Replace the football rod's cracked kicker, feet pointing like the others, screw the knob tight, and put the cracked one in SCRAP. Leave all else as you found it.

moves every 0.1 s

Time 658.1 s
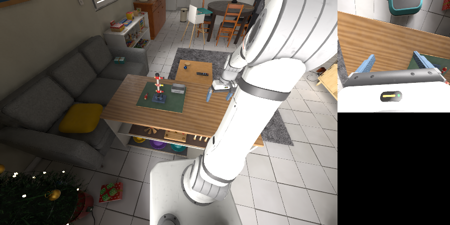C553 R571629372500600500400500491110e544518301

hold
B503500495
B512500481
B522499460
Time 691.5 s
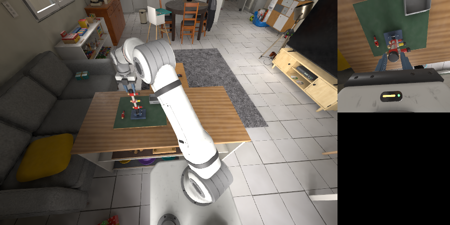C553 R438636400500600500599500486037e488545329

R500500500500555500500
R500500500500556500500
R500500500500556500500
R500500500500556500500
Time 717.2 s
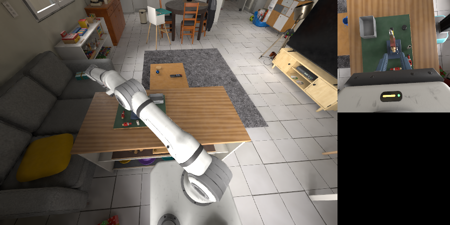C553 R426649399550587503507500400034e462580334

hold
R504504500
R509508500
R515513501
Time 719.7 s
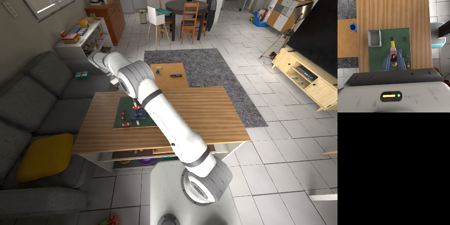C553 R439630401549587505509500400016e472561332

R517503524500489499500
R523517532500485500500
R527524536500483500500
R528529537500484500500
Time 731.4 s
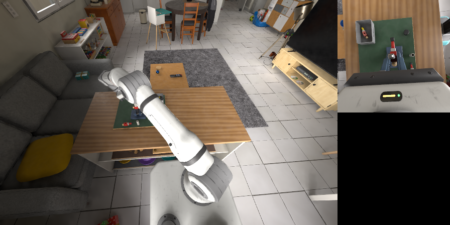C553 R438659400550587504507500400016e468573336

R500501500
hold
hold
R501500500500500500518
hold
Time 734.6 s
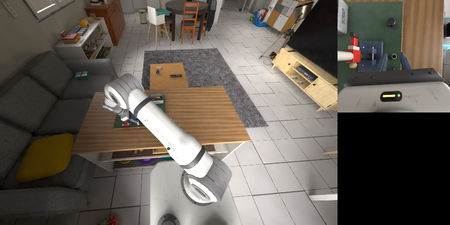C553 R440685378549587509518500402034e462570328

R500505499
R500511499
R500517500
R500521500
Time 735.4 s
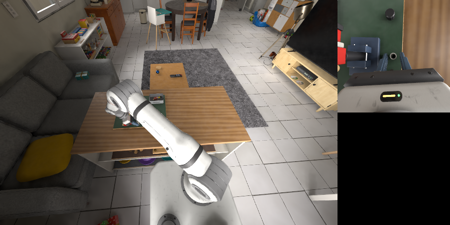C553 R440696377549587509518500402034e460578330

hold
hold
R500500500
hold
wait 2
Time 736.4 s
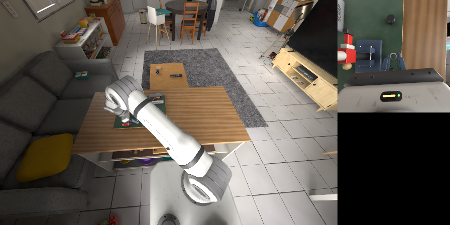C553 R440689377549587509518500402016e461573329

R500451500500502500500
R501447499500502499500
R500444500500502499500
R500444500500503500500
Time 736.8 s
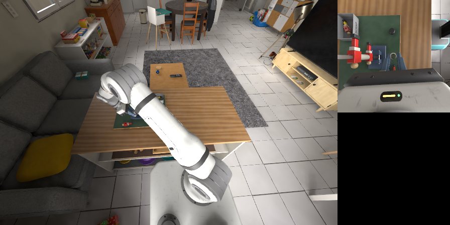C553 R440664377549587508515501401016e467559324

R500445503499503500500
R499447507499503499500
R498449516500503499500
R497452524
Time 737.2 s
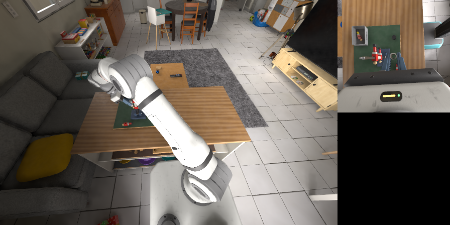C553 R440641382550587505511500401016e472551322

R497458532500502500500
R496464536500503500500
R496474534
R497484529
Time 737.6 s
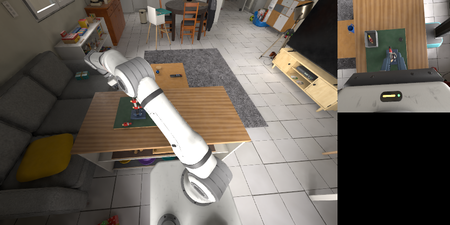C553 R438627396550587503508500400016e473556328

R498496518501501500500
R499504509
R499505503
hold
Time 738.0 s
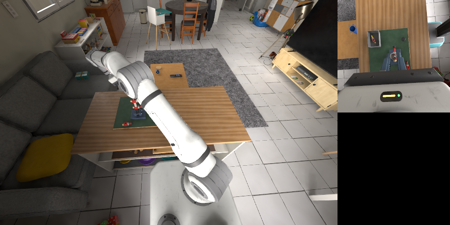C553 R438628400550587503507500400016e472561331

R500500500
hold
R500501500
R500504500
R501508500
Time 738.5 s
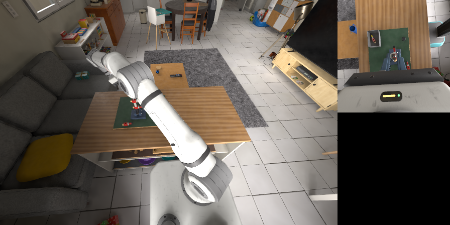C553 R438629400550587504507500400016e472561331

R501511500
R501514500
R500516500
R500518500
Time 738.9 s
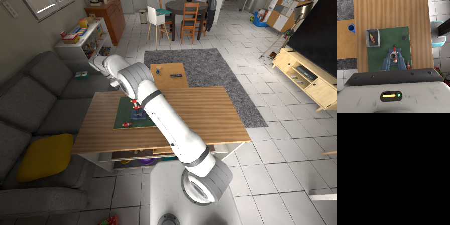C553 R438635400550587504507500400016e471563332

R500524500
R500529500
R500528499
R500523499
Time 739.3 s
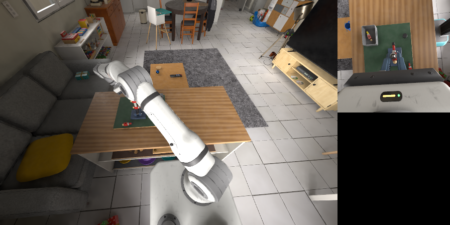C553 R438647400550587504507500400016e470567333

R500516500
R500510500
R500505500
hold
hold
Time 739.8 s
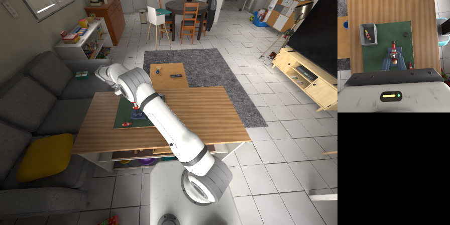C553 R438650400550587504507500400016e469569334

R500500500499500500518
hold
R500500500500500500500
hold
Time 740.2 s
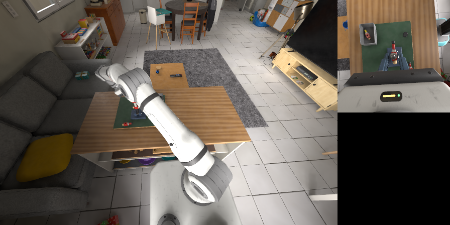C553 R438651400550587503507500400030e469569334

hold
hold
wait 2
R496495499
R490490499
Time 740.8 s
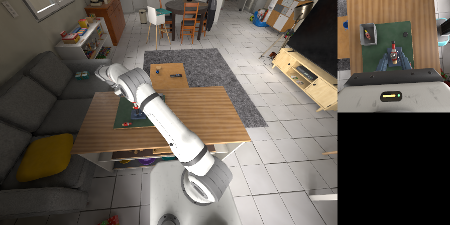C553 R437650400550587503507500400034e469569334

R481484498
R475480497
R476484495
R481494492500499500500
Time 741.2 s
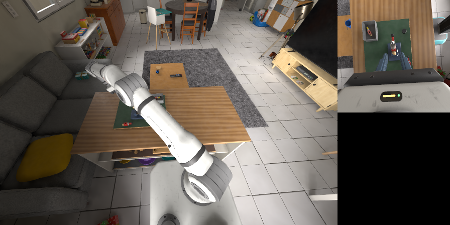C553 R428642399550587503507500400034e464574333

R487510487
R491523483500498500500
R492536479500497500500
R492543477500497500500
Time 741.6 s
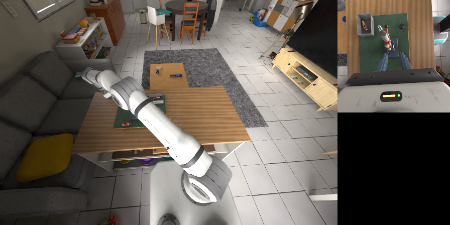C553 R423651392550587505510500400034e461575330

R491546476500497500500
R491547477500496500500
R492548477500496500500
R492547478500497501500
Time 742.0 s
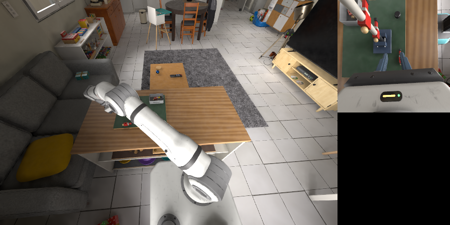C553 R419672382550586508515500401034e456580327

R493544481500498501500
R495539485500498500500
R498529492
R499518497
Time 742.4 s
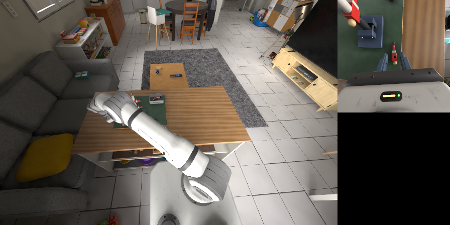C553 R417689376550586509518500402034e452589325

R500508499
hold
hold
hold
hold
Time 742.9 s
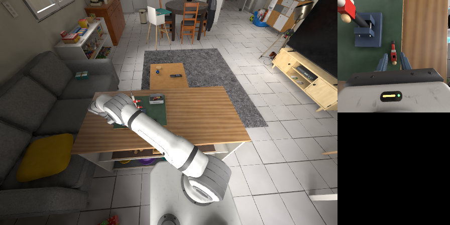C553 R417691376549586509518500402034e451590325

R500504501
R500509501
R500514500
R500516500
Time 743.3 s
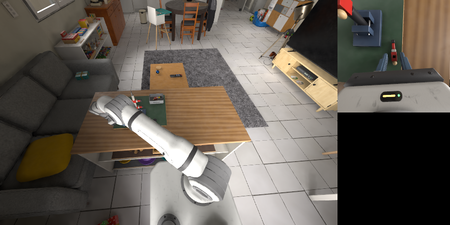C553 R417694376549586509518500402034e451593325

R500514499
R500509500500500500474
R500505500
R500502500
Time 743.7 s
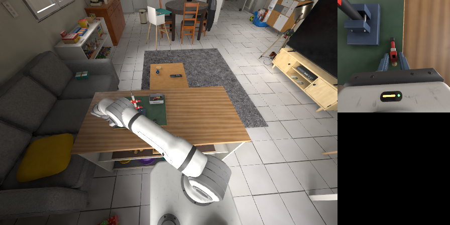C553 R417699376550586509518500402024e450597326

hold
hold
hold
hold
R500493500
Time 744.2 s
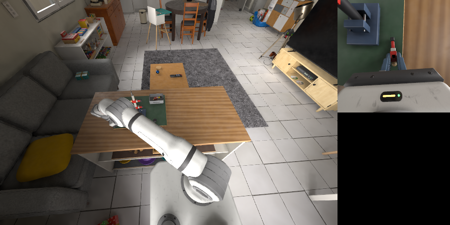C553 R417699376550586509518500402016e450597326

R501484500
R504470501
R508459502500501500500
R512451504500502500500
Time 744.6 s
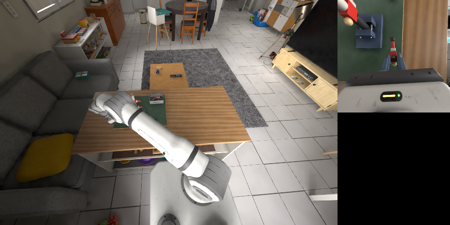C553 R418687376549587509518500402016e453586325

R516448505500503500500
R518447506
R519447506499502500500
R518447506499503500500
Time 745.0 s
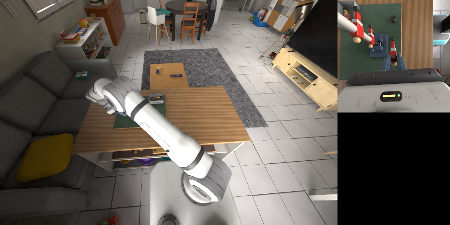C553 R426665379549587507514500401016e460568324

R518448509500503499500
R517449514500502499500
R516451520500502499500
R514455528500503500500
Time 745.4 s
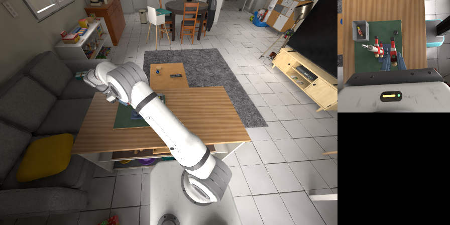C553 R432645383549587505511500401016e469557324

R512461534500503500500
R509471533
R506481528500501499500
R503494517
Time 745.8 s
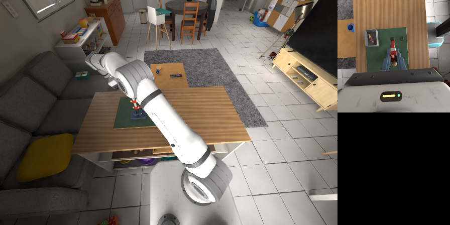C553 R438629397550587503507499400016e472560330

R501504509
R500505503501500500500
hold
hold
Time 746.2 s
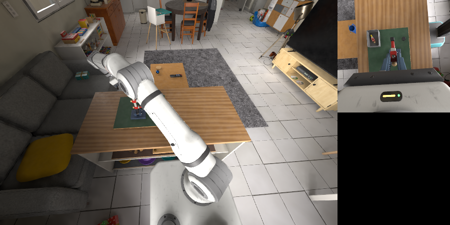C553 R438631400550587504507500400016e471562332

hold
R500505500
R501510500
R501513500
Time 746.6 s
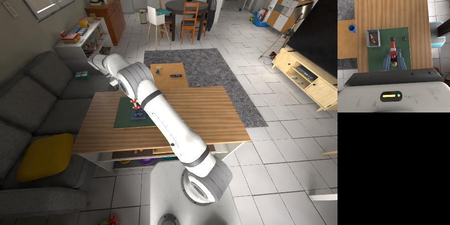C553 R438633400550587504507500400016e471563332

R500514500
R500516500
R500516500
R500513500
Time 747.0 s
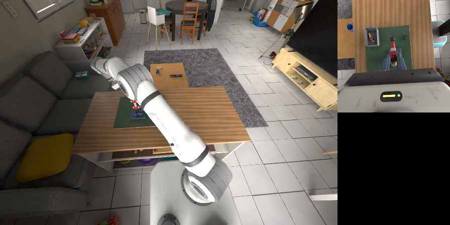C553 R438639400550586504507500400016e470565333

R500510500
hold
hold
hold
R500500499500500500518
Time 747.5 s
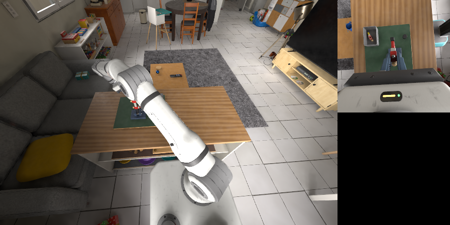C553 R438642400550587504507500400016e470566333

R500499499
hold
hold
hold
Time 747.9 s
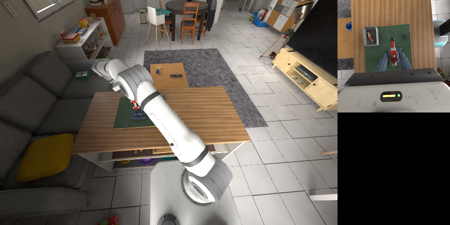C553 R438642400550587504507500400034e470565333

hold
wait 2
R496496500500500500508
R490491499
R481484498
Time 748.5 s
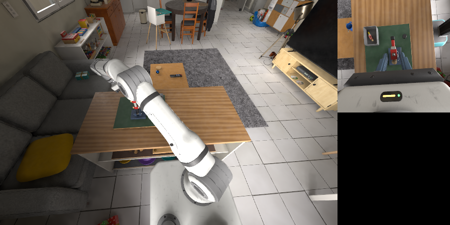C553 R436640400550587504507500400035e469566333

R476480496
R481486490500497502500
R490496482499494503500
R501507473499490505500
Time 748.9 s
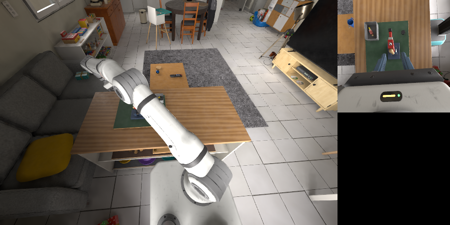C553 R429635397548587505510500401042e467566329

R509519467499487507500
R514525461498486508500
R516527458498485508500
R517530459497484508500
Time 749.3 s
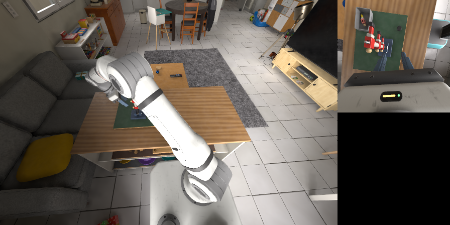C553 R433645380536592513532500405042e474547319

R520532463496483508500
R525535473495481509500
R530538484494480509500
R533538498494481508500
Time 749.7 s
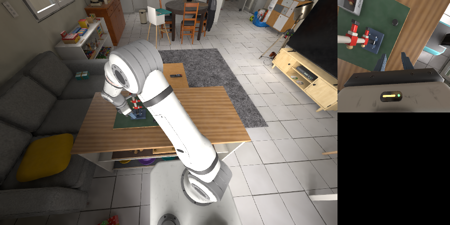C553 R443660368520597514557500418042e481539315

R534536510494482507500
R535533518494483506500
R535532523494484506500
R535532524494485506500
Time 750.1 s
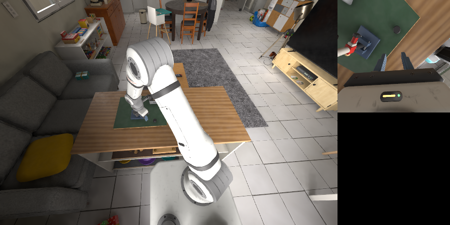C553 R458675374507599509576500435042e487542326

R534532523494485505500
R529531519495486503500
R522529515496489502500
R512524509497494501500
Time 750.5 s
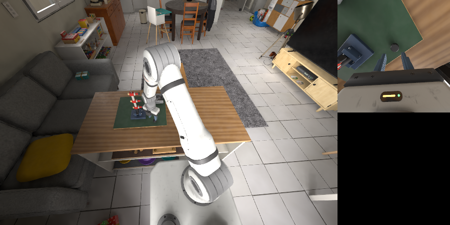C553 R471689382501600501587500451042e493551339

R505517503
R501508500500499500500
hold
hold
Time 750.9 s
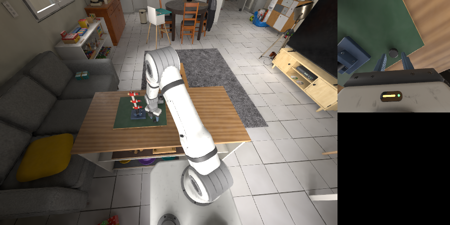C553 R472694383500600500589500454042e493555342

R500503500
R500507500
R500510500
R500511500500499500500
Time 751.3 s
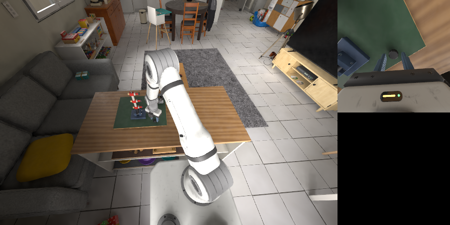C553 R472696383500600500589500454042e493557343

R500510499
R500508499500500500477
R500504500
R500502501
